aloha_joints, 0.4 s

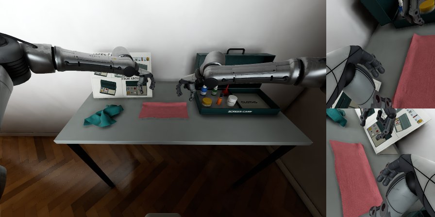R joints 89 61 -89 111 77 -44 33, 678 -122 127, -2 -2 -100, 73 68 -2, 56, tips 13 15 134, 25 87 136, 7 87 135, -11 44 71. L joints 97 51 -97 94 90 -37 23, 744 96 128, -1 2 -100, -72 69 2, 55, tips 13 -15 134, 26 -87 135, 7 -87 135, -11 -44 71. Torso joints 668. Base. Head 0 42. Camera 140 -1 523, 74 0 -67, 0 -100 0
[1.694, 0.894, -1.701, 1.645, 1.578, -0.647, 0.399, 0.54, 0.013, -0.015, 0.134, 0.026, -0.087, 0.135, 0.007, -0.087, 0.135, -0.011, -0.044, 0.071, 1.561, 1.062, -1.546, 1.930, 1.345, -0.761, 0.583, 0.54, 0.013, 0.015, 0.134, 0.025, 0.087, 0.136, 0.007, 0.087, 0.135, -0.011, 0.044, 0.071, 0.668, 0.000, 0.000, 0.000, 0.000, 0.733]

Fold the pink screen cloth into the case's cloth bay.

[1.632, 0.896, -1.551, 1.570, 1.836, -0.726, -0.085, 0.54, 0.013, -0.014, 0.134, 0.026, -0.087, 0.135, 0.007, -0.087, 0.135, -0.011, -0.044, 0.071, 1.573, 1.104, -1.514, 1.961, 1.589, -0.711, 0.201, 0.54, 0.013, 0.015, 0.134, 0.025, 0.087, 0.136, 0.007, 0.087, 0.135, -0.011, 0.044, 0.072, 0.667, 0.000, 0.000, 0.000, 0.000, 0.730]
